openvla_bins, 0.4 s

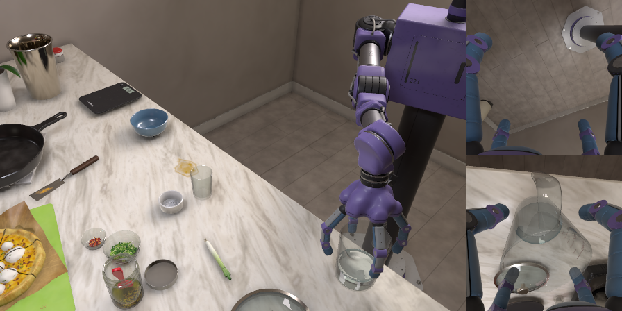R 311 222 978, 0 91 42, 3 42 -91, 145, tips 0 -83 179, 82 0 179, 0 82 179, -82 0 179. L 891 -87 1041, 0 78 62, -87 -31 39, 195, tips 0 110 179, 110 0 179, 0 -110 179, -110 0 179. Camera 1895, 0 -78 -62

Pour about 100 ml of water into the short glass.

128 128 128 128 128 128 176 128 133 128 123 128 128 128 123 128 133 128 128 128 128 128 128 128 128 255 128 128 128 128 128 128 128 128 128 128 128 128
